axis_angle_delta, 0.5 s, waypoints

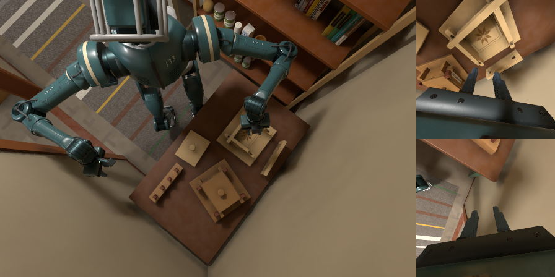R 431 -330 217, 33 -8 -94, 92 -20 34, 34. L 429 334 217, 33 9 -94, 18 97 16, 34. Base. Camera 524 99 1152, -12 3 -99, 24 97 0

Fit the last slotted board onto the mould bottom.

right position: 0.0 0.0 0.0; rotation: -0.72 0.66 -0.21 0.1
left position: 0.0 0.0 0.0; rotation: -0.63 -0.74 -0.26 0.1
base: 0.2 0.3 -2.7
